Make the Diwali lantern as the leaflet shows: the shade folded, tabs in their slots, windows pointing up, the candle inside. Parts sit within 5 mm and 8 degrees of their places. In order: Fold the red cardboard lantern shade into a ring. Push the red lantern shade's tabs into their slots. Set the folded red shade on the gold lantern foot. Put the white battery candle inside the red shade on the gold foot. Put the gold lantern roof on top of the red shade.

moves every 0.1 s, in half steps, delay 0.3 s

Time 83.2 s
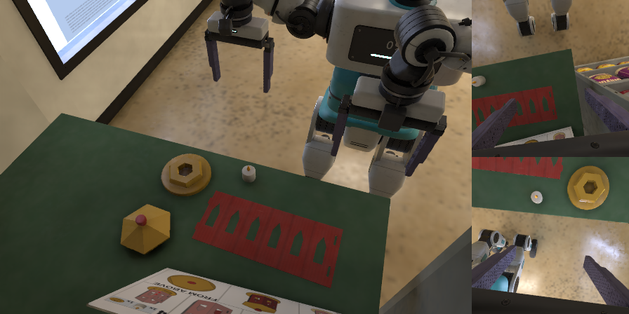C552 R497634417500600500408500539128e474586485 L561629347500600500592500461128e632584345

hold
B495500506
B482500521
B468499539
L506496504 B459498549
R503498501 B459498549
B469499537
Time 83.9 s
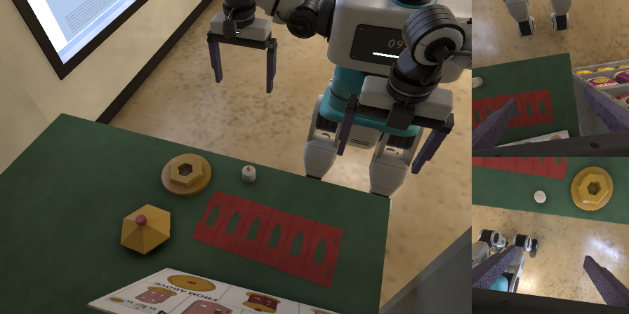C552 R500634416500600500406500535128e474586484 L567629350500600500594500465128e636584349

B485500519
hold
R497502497 L496504495
hold
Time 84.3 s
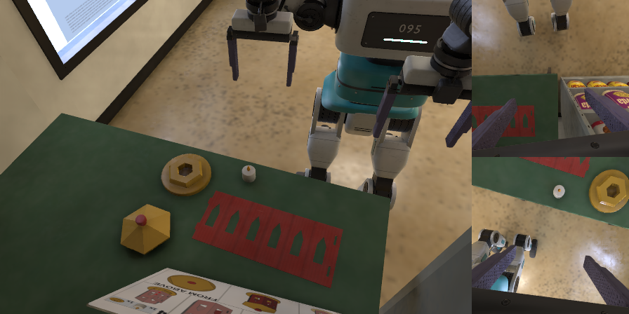C552 R511633419500600500403500523128e476586482 L586629362500600500597500477128e656584370

hold
hold
hold
R502522480493524483496 L498504501501502506493
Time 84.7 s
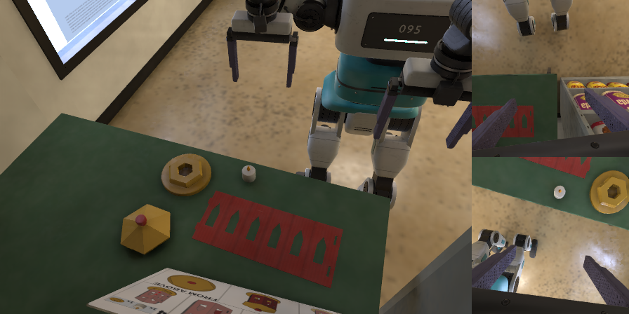C552 R511633418500600500403500523128e476586482 L585629361500600500597500477128e656584371

R503544457488548466491 L497508503501502513487
R504552448487556460500 L497510503503502516500
R506550447490556461486 L498510505501502517480
R509548446492556462500 L498510505501502517500
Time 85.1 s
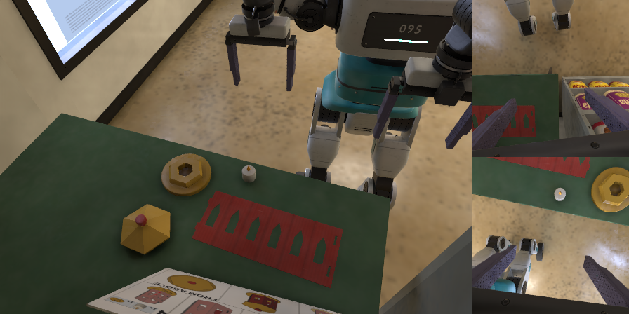C552 R511637415508600496407509535128e475589482 L585630361497600500597503477128e657585371

R511548445494556461495 L498508505502502514490
R516548445500556459500 L497510503502502514500
R518548445503554457495 L497510503503504516493
R522546440507552456500 L498508505503504516500
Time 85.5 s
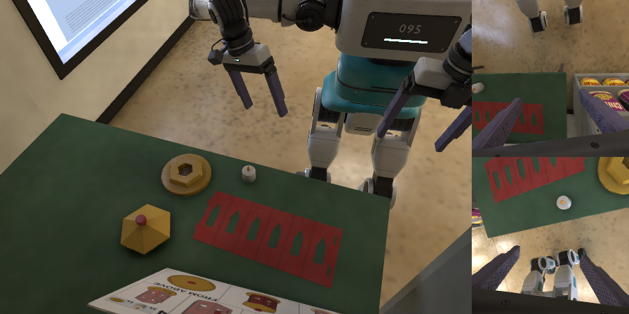C552 R513648404533592480437537568109e471612483 L585632362484599501596516475101e665589369

R526546439510552457495 L498508505502502514493
R532546436514550457500e501506497 L498510505500502515500
R535544435518548455494e497496488 L498510505501502517494
R534538438519544459500e502524473 L497508503502502514500
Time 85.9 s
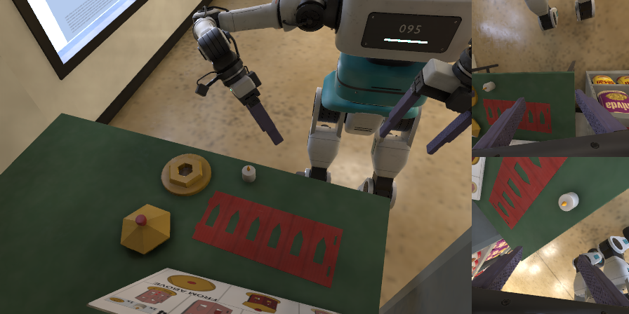C552 R517658391551579466484547587099e472629484 L584634363473596503592527473087e672594368

R535534439522538465500e509556459 L497506503503502512500
R540534435524536466493 L497506503501502513493
R550538429533536464500 L498508505502502514500
R556542422542538465492 L500508504502502514493
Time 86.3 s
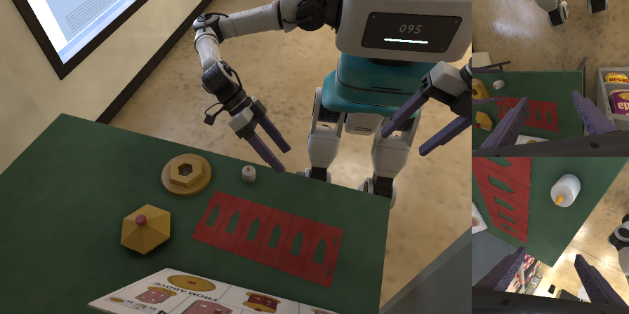C552 R525668377561567458529531591093e473632481 L583636364462592504588538472081e679599368

R559542418548538471500 L499508503500504515500
R555538420553536482493 L498508505501504517493
R544534425556536493500 L498508505503502516500
R526530433555538502493 L498508505503502516494
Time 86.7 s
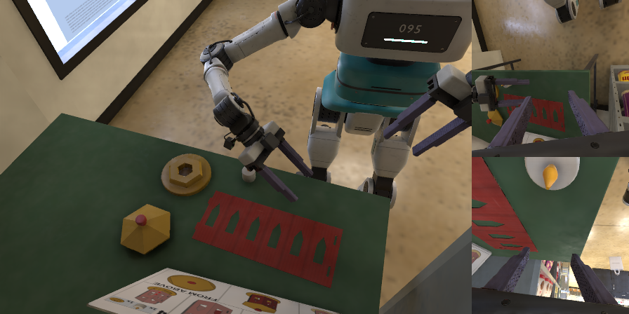C552 R536677361566562458557494582078e478648465 L583637365452588505583547471067e685603368

R502524443555538511500 L498508505502502514500
R476524454554540520494 L499506503500502515493
R449524457549544529500 L498508501501502517500
R429512465545548533497 L496510502503504516493
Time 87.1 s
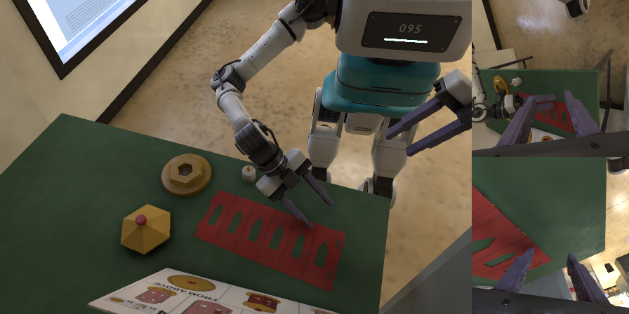C552 R544683346559574469575463554063e487652440 L582639366442581507576557470054e691610370

R413496479538550534500 L494508502502504514500
R404474489534552533495 L495506504502502514500
R399454493528552534500 L499506507503502516500
R406458499523548534500 L501508506501502517500e527522517
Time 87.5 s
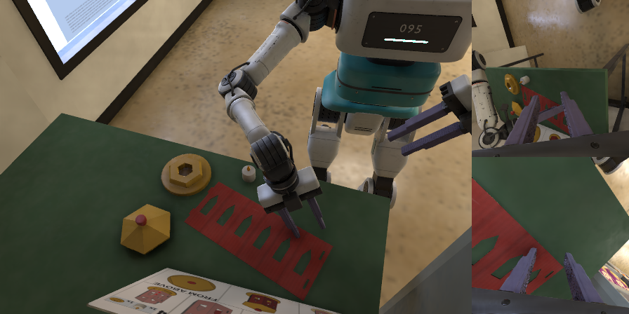C552 R534684337533593484594468512053e494641420 L582641367433573509568566469040e697616372

R425480502518538527500 L500508504501502517500e527520517
R449508502512526517500 L498506505502504514500
R476536499504512509500 L498506505502504514500
R491540499502502504497 L499504503501502513500
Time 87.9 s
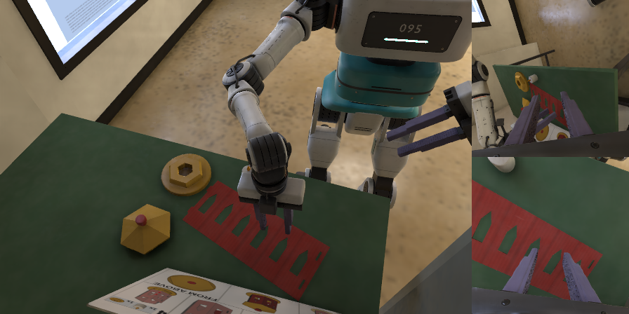C552 R513676336506600497596493472047e499628411 L582642368424565510559574469040e702621375

R500524500 L501504502501500506500
hold
hold
hold
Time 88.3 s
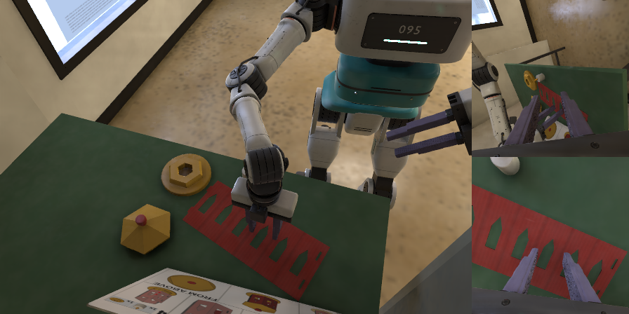C552 R508683336500600501593500464047e501629410 L582643369419557513551580468040e706626378

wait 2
R464506507498530501500
R433512511498554501500
R447510509500540500500
hold
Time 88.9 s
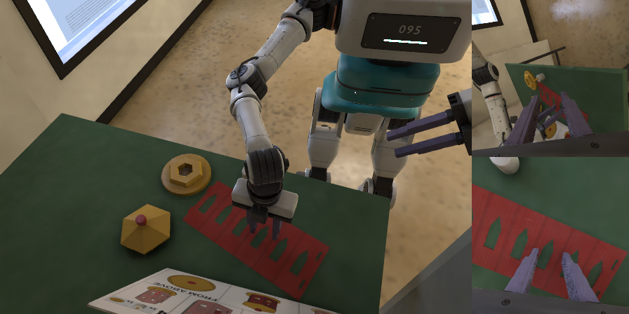C552 R508683336500600500593500464044e501629410 L582643369419557513551580468040e707626378

R500498500
hold
hold
R499506498
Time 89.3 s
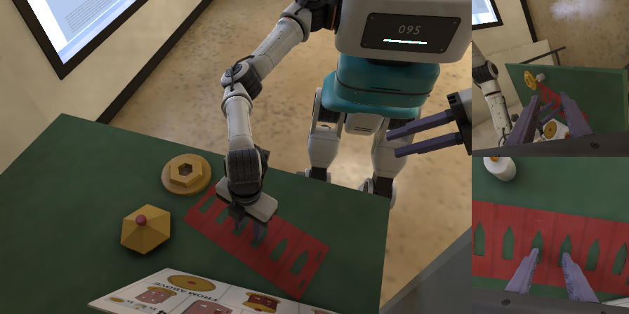C552 R499685338500600500580500441044e498629412 L582643369419557513551580468040e706626378

R501512497
R502514499
R500510500
R498510501
